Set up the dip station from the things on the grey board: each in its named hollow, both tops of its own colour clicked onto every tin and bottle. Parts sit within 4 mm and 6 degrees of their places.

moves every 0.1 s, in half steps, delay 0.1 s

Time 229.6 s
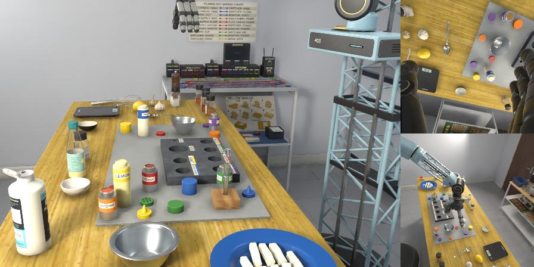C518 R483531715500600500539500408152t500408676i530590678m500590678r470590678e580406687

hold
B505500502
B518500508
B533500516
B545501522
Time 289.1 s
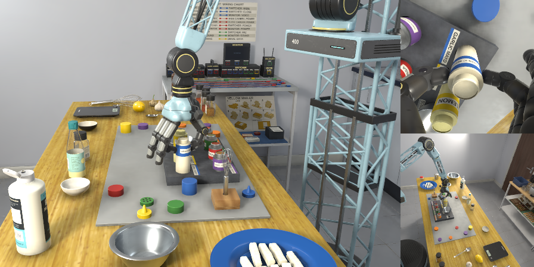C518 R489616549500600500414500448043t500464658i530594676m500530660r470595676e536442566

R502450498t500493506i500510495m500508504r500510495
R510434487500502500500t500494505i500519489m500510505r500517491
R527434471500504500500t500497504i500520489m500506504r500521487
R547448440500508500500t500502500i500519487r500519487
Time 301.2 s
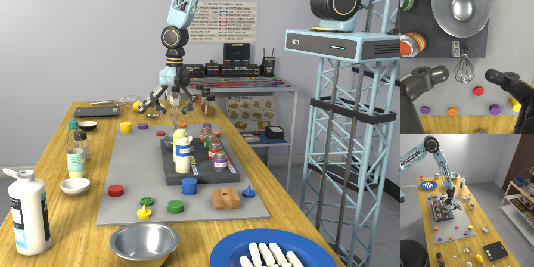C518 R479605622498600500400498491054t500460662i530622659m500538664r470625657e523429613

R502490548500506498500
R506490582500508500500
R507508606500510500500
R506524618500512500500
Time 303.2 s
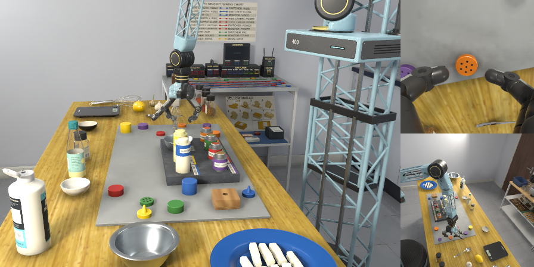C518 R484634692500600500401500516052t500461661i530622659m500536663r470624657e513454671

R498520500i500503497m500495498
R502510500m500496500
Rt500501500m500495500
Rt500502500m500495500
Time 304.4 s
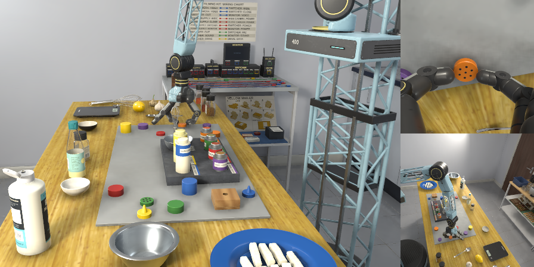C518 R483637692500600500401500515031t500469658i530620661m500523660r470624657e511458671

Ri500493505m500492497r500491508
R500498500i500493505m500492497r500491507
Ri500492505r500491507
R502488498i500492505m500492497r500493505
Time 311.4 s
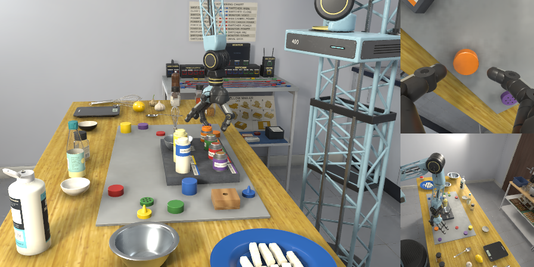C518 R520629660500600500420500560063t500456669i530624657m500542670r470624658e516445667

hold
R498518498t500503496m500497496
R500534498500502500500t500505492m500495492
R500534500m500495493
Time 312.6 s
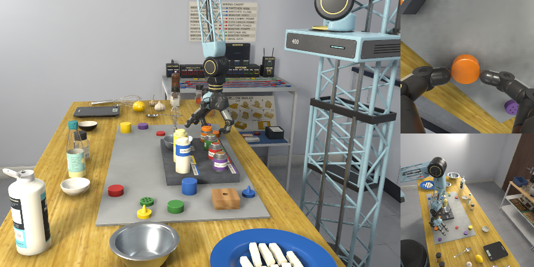C518 R519636660500600500420500560042t500464658i530624657m500529660r470625657e514452669

R500494500t500503500m500495500
Rm500499500
Rt500504499i500498502m500496498r500497502
Rt500506498i500494505m500493496r500493506
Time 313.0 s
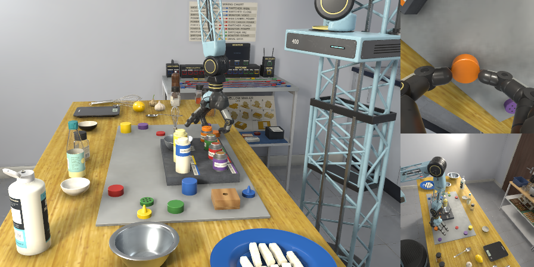C518 R519635660500600500420500560037t500466658i530624657m500526661r470625657e514451669

Rt500506498i500493506m500492496r500493506
R500494500t500507498i500492506r500492506
R499470494t500506498i500492506r500492506
R496444484i500492506m500493497r500492506
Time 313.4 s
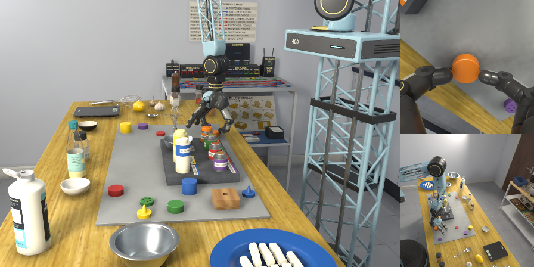C518 R519635660500600500420500560037t500466658i530618663m500527660r470617663e514451669

R490424455t500505498i500492505r500492505
R483418426i500492505m500494497r500492505
R477430408i500492505m500494498r500493504
R477446408i500493504r500494503
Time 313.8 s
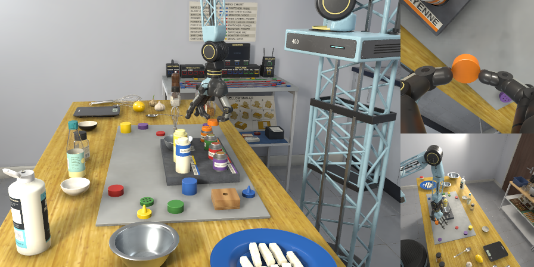C518 R516618648500600500420500560037t500467658i530607670m500527660r470606670e519435656

R477456410i500496502r500496502
R477464410t500504499i500499501r500499501
R477474412i500501499m500494498r500501500
R484500433i500502499r500502499
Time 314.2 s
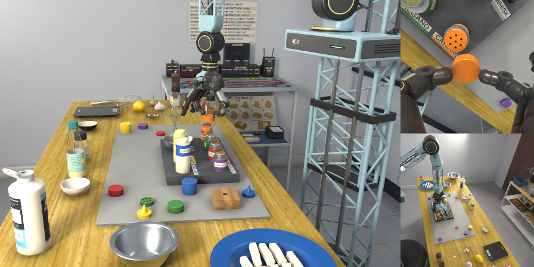C518 R511609629500600500420500561037t500467658i530603673m500527661r470603673e524426631

R489520459
R494520485
hold
R502500500
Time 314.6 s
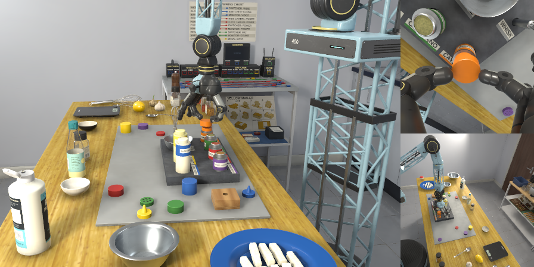C518 R509611621500600500420500560037t500467659i530604672m500527661r470604672e523428620

hold
hold
R504502500
R506506499
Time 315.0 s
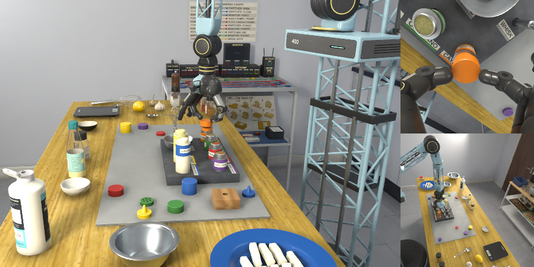C518 R509612621500600500420500560037t500467659i530604672m500527661r470604672e523428620

R506510499
R502512500
R500512500
R500510500t500504498i500501499r500501499
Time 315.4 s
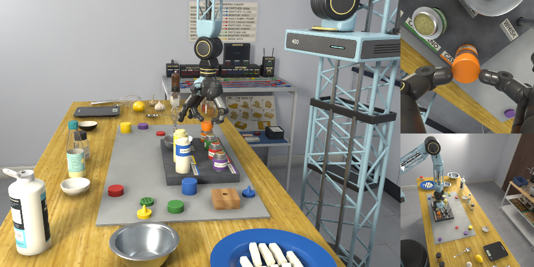C518 R510614621500600500420500560037t500467659i530604672m500527661r470604672e521429621

R500510500
R500510500
R500512500
R500512500
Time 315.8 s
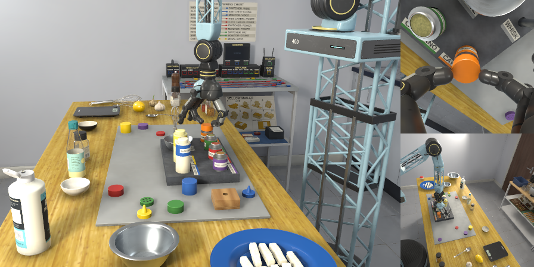C518 R510616621500600500420500560037t500467658i530605671m500527661r470605671e520432622

R500510500
R502512500
R502516500
R502518500
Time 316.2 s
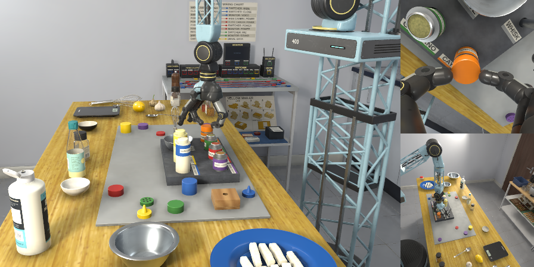C518 R510618621500600500420500560037t500467658i530605671m500527659r470605671e519433623

R500500500
R500498500
hold
hold
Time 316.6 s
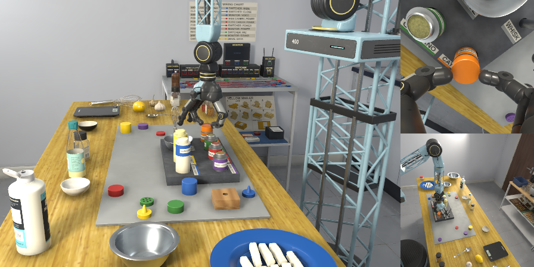C518 R510617621500600500420500560037t500467658i530605671m500527660r470605671e519433622

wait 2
R502500502t500503499m500496499
Rt500501500m500499500
Rt500499500m500501500
hold
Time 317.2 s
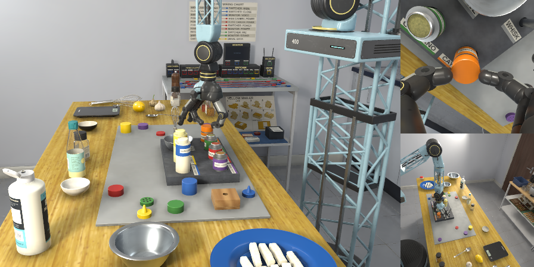C518 R510617621500600500420500560037t500467658i530605671m500527660r470605671e519433623

Rt500498500m500502500
R500496500t500498500
R499480506500498500500t500496500m500504500
R500464520500494500500t500494504i500507496m500508503r500507496
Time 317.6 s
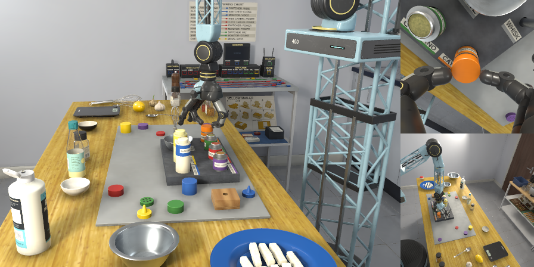C518 R510617621500600500420500560040t500465658i530605671m500529660r470605671e519433623

R503468554498488500500t500495504i500512492m500508505r500512492
R501484589498480500500i500515490r500515490
R498500613500476500500t500499501i500511492m500503502r500512491
R500510619500476500500i500508494r500508493
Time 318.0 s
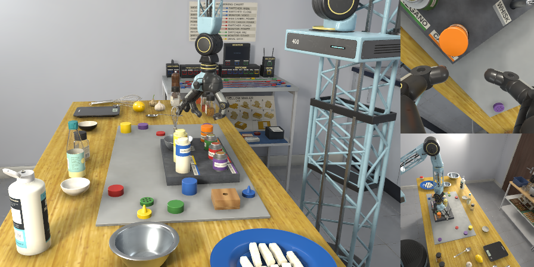C518 R510611632500600500415500553053t500460662i530615664m500536664r470615664e522427632

R503518621500474500500t500501500i500505496r500505496
R501524627500472500500
R500530631500472500500i500502498
R502534633500472500500
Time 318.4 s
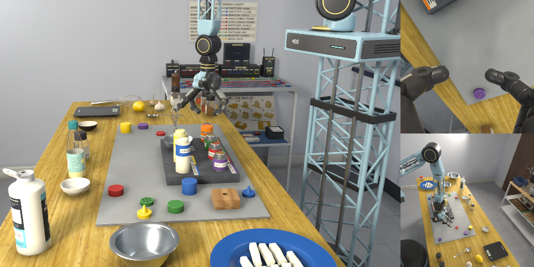C518 R511616662500600499405500532054t500461662i530624657m500537664r470625657e522431656

R502540629500474500500
R503548623500476502500
R502554597502480502500
R501556558502488502500
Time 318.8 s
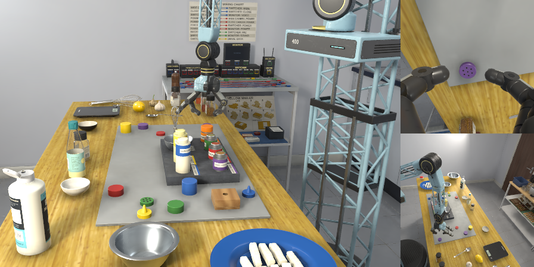C518 R512625689500600499401500513053t500461662i530625657m500537664r470625657e525440681

R499540524502494502500
R499518506
R500502500
R502498498500500500500
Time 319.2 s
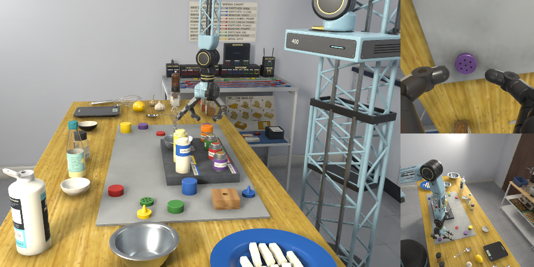C518 R511632695500600500400500508053t500461662i530625657m500537664r470625657e523448688

hold
hold
R500510498t500503496m500496496
R500524498t500504496m500495496
R500530498t500504496
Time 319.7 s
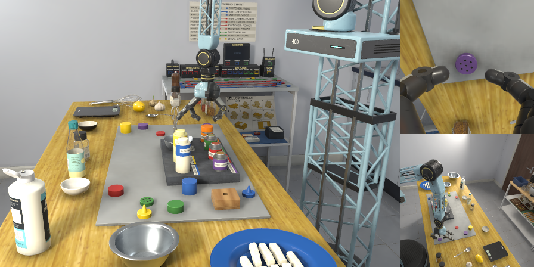C518 R512632694500600500400500508053t500461662i530625657m500537664r470625657e523449688

R500524498m500496498
R498514500m500496499
Rt500501501m500495500
Rt500502501m500495500
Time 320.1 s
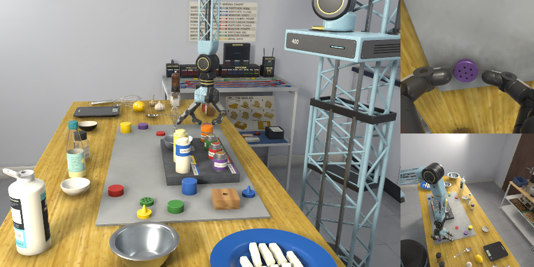C518 R511638694500600500400500508043t500465657i530625657m500531660r470625657e521454689

Rm500495500
Rt500505500m500495500
Rt500506500m500495500
R500498500m500495500
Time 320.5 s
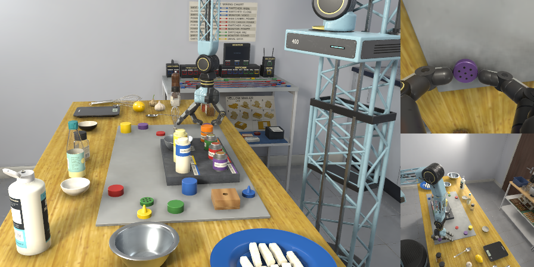C518 R511638694500600500400500508036t500467658i530625657m500526660r470625657e521454689

R500494500t500499500m500499500
R500494500t500501499i500499501m500497498
Rt500502498i500494505m500496497r500496503
Ri500493506m500496498r500494505
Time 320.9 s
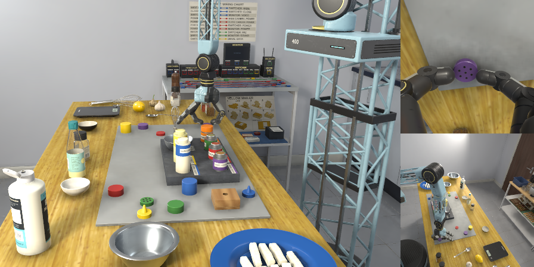C518 R511637694500600500400500508030t500470658i530625657m500523660r470625657e521453689

Rt500504498i500492506m500494498r500493506
Rt500505498i500492506m500493498r500492506
R502484498i500492506r500492506
R502460496i500492505r500492506
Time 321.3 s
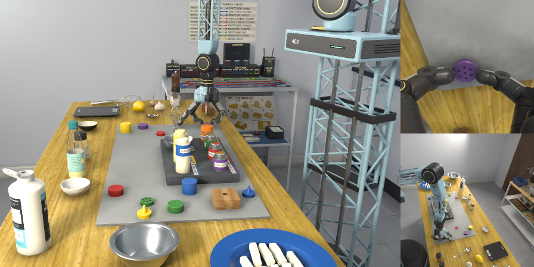C518 R511637694500600500400500508030t500469658i530616664m500523660r470617663e521453689

R500430486500498500500t500504499i500492505m500494498r500492505
R502408468500494500500i500492505r500492505
R503400445500490500500i500493504m500495498r500496502
R505406423500486498500i500494504r500496502
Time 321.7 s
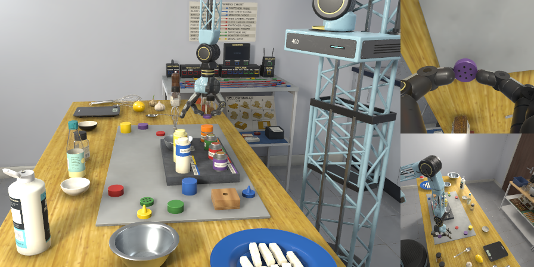C518 R512624691499600500400499506030t500470658i530607670m500523660r470607670e526440684

R506418405500482498500i500497502
R507432392500478498500r500497501
R508442386500478498500i500501499r500499500
R508452382500478498500t500503499i500502499
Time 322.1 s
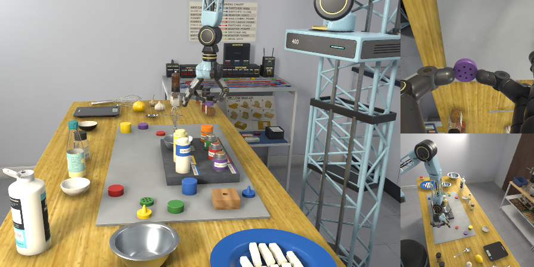C518 R513605671499600500400499493030t500470658i530601673m500523660r470603672e531422665

R507460378500476498500r500502499
R507464378500476498500i500502499
R507468378500476500500
R509474376498476500500
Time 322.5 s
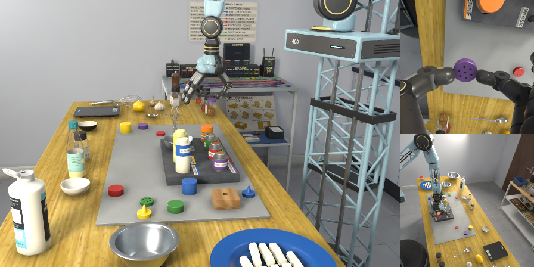C518 R514596645500600500403500476030t500470658i530604672m500523660r470604672e535413642

R509478374498476498500
R507480376500476498500
R507482374500476500500
R509486374500476500500
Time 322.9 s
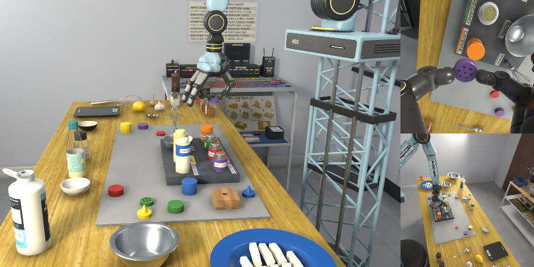C518 R515591619500600500409500459030t500470658i530604672m500523660r470604671e540409621

R509492374498476500500
R509496374498476500500
R507504374498476500500
R509512374500476500500
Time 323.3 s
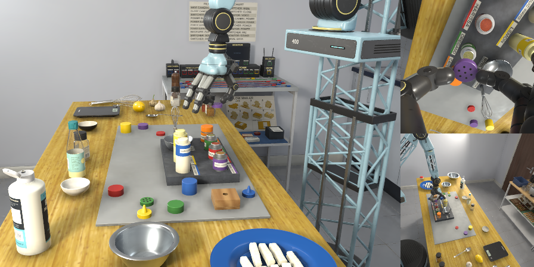C518 R517589591500600500418500443030t500470658i530604672m500523660r470604671e546408602

R507528378500478500500
R508544384498478500500
R506564403498480500500
R505582427498486500500
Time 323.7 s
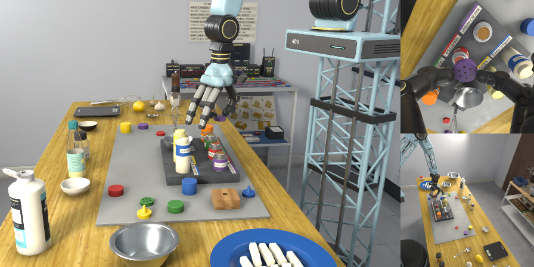C518 R519595564500600500429500430030t500470658i530604672m500523660r470604671e548415583

R505584455498492500500
R502572480
R500546496
R500518502i500501499r500501500
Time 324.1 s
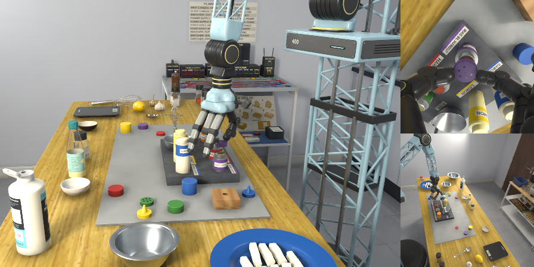C518 R519611553501600500434501425030t500470658i530604672m500523660r470604671e542430571

hold
hold
R500500500500498500500
R498504500
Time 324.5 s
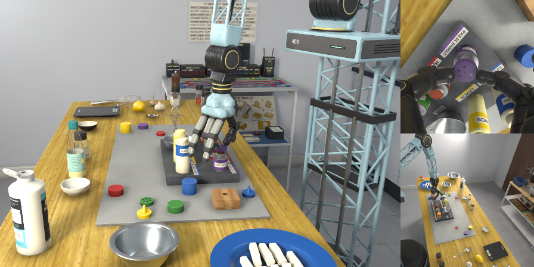C518 R519614553500600500434500425030t500470658i530605671m500523660r470605671e540432570

R498506502
R498508502
R500510500
R500512500
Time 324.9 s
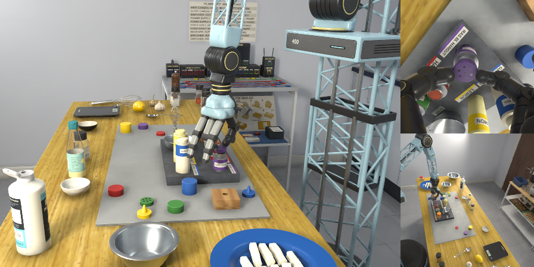C518 R519615553500600500435500424030t500470658i530605671m500523660r470605671e539433570

R500510500
R500510500
R500510500
R500512500
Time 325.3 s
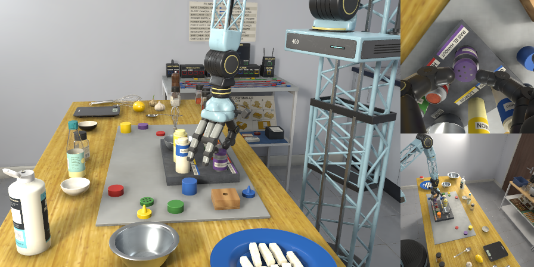C518 R519617553500600500435500424030t500470658i530605671m500523660r470605671e538436569

R500512500
R500514500
R500516500
R500500500
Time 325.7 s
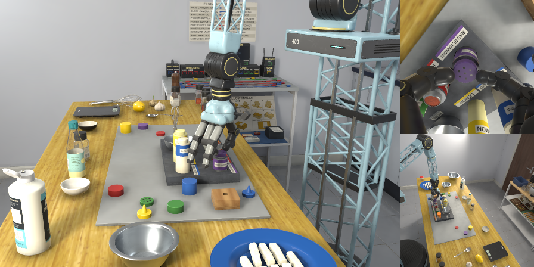C518 R519619553500600500435500424030t500469658i530605671m500523659r470605671e538437568

hold
hold
hold
hold
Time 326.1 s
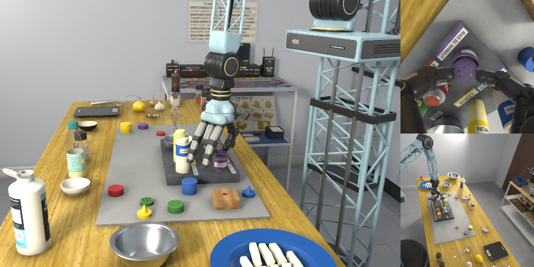C518 R519619553500600500435500424030t500469658i530605671m500523660r470605671e538437569

hold
Rm500496499
Rt500502499m500498499
R500500502t500499500m500499500
Rm500501500
hold
Rt500498500m500502500
R500498500t500497500m500503500
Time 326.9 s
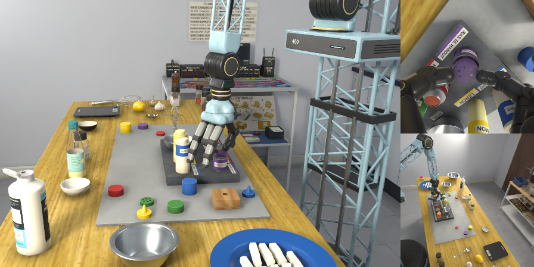C518 R519619553500600500435500424031t500469658i530605671m500523660r470605671e538437569

R496480497t500494500i500502499m500507500r500502499
R486464488t500492503i500511493m500511501r500511493
R462466466500502500500t500493506i500513491m500512505r500514490
R437480443t500496504i500513490r500512491
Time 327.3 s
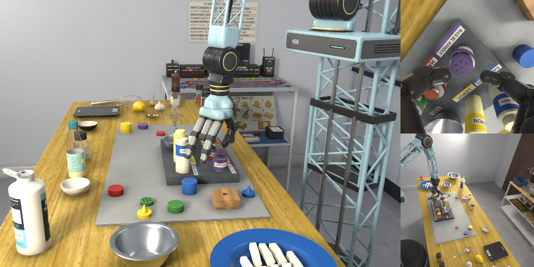C518 R517614551500600500435500424045t500463659i530610668m500531660r470612668e539434570

R416500424502502500500i500510492
R405512413500504500500m500501501r500509492
R401518411
R399524414498504502500i500503498r500508493
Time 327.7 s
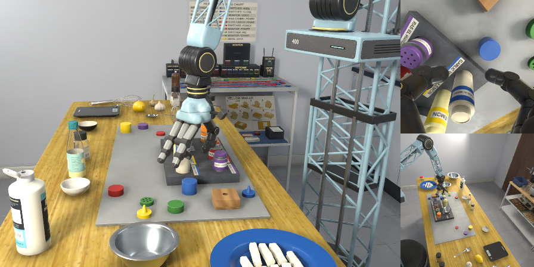C518 R498614535501600500433501426054t500460663i530622659m500538665r470619662e538439566

R401530413498504502500r500505496
R403534413500504502500
R407542419498504502500r500501499
R417550428498504502500
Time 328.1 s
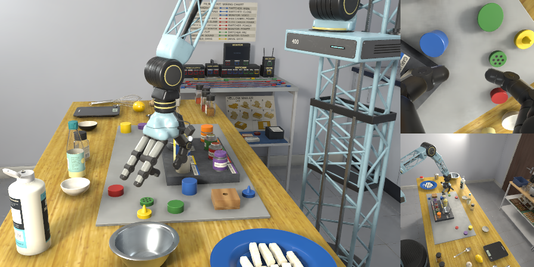C518 R479619518501600501431501427054t500460663i530625657m500538665r470624657e532457560

R442554451
R466552472
R487532490
hold
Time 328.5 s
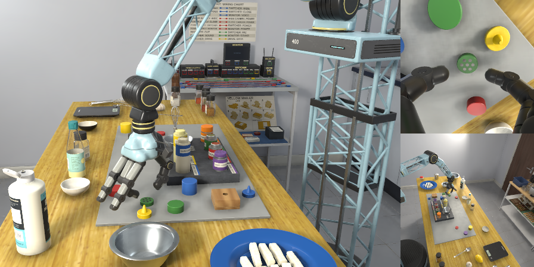C518 R466631506501600501430501429054t500460662i530625657m500538665r470625657e528477556

hold
hold
R500516500t500502497m500498497
R500532502498502500500t500505495m500495495
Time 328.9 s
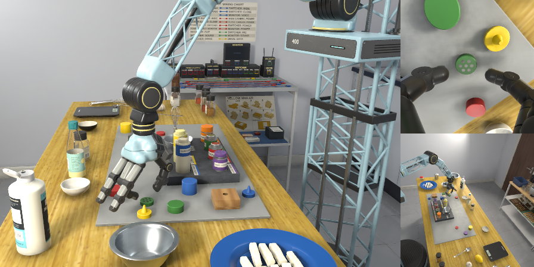C518 R466632506500600500430500429054t500460662i530625657m500537664r470625657e528478555

R500532502m500495496
R500520500m500496498
R500508500m500496499
Rt500501500m500495500
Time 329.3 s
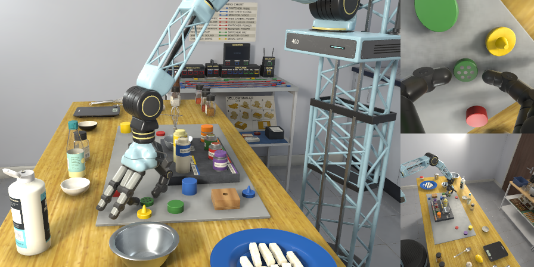C518 R466637506500600500429500429044t500465657i530625657m500532660r470625657e527483555

Rt500502501m500495500
Rm500495500
Rt500505501m500495500
Rt500506500m500495500
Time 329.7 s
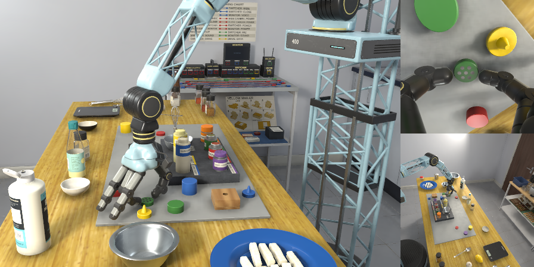C518 R466638507500600499429500429038t500466658i530625657m500527660r470625657e526483555

R500496500m500495500
R500494500t500504500m500495500
R500494500t500500499m500498499
Rt500502498i500496503m500495497r500497502
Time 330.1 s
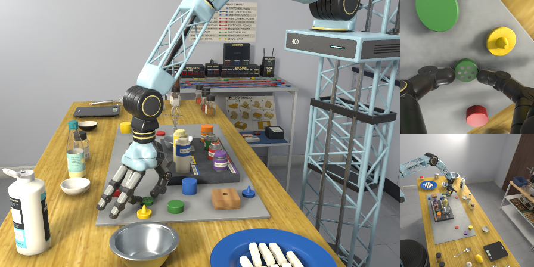C518 R466637507500600499429500429030t500470659i530625657m500524661r470625657e527482555

Rt500504497i500493506m500492495r500493506
Ri500493506m500492496r500493506
R500496500t500506498i500492506m500492497r500492506
R500476502t500505498i500492506m500493497r500492506
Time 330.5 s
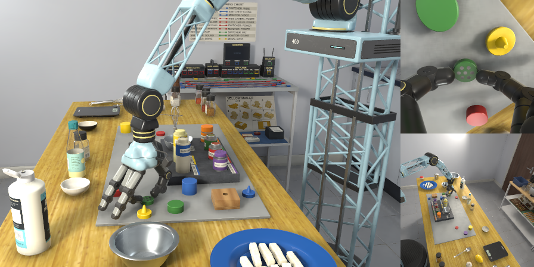C518 R466637507500600500429500429030t500469658i530618662m500523660r470619662e527482555

R502448504500498500500i500492506m500494498r500492506
R505418511500492500500i500492505r500492505
R513400525500486500500t500504499i500492505r500492505
R524396545500476500500m500494498r500494504
